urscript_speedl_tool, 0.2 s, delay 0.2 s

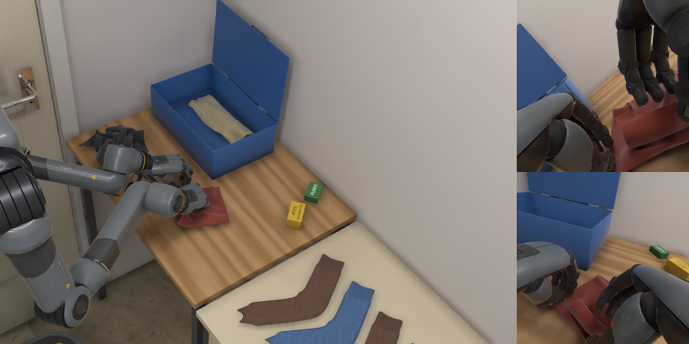R -106 1388 1267, -25 90 37, 83 0 56, 34, tips 17 22 124, 26 72 124, 6 72 125, -15 72 121. L -118 1420 1364, 31 94 13, -85 34 -40, 5, tips 17 -36 124, 24 -57 124, 6 -57 124, -13 -57 121. Base. Camera 2242, 5 70 71, 100 -7 0

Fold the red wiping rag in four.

speedl(in_tool([-0.004, -0.001, 0.016, 0.00, 0.00, 0.00]), a=5) # right
rq_move(165) # right
set_thumb([0.000, 0.000, 0.000]) # right
set_index([0.000, 0.000, 0.000]) # right
set_middle([0.000, 0.000, 0.000]) # right
set_ring([0.000, 0.000, 0.000]) # right
speedl(in_tool([0.000, 0.000, 0.000, 0.00, 0.00, 0.00]), a=5) # left
rq_move(237) # left
set_thumb([0.000, 0.000, 0.000]) # left
set_index([0.000, 0.000, 0.000]) # left
set_middle([0.000, 0.000, 0.000]) # left
set_ring([0.000, 0.000, 0.000]) # left
set_base([0.000, 0.000, 0.00])
